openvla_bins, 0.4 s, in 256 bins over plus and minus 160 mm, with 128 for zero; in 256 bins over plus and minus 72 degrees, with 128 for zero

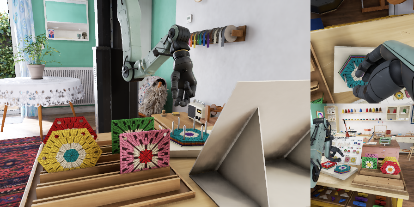R 80 -18 804, -24 72 -65, 47 67 57, 18, tips 19 38 149, 31 74 150, 8 75 150, -13 49 80. Camera 304, 2 -98 -20

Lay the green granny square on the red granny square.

93 132 82 134 196 109 39 128 128 128 128 128 128 128 128 128 128 128 128
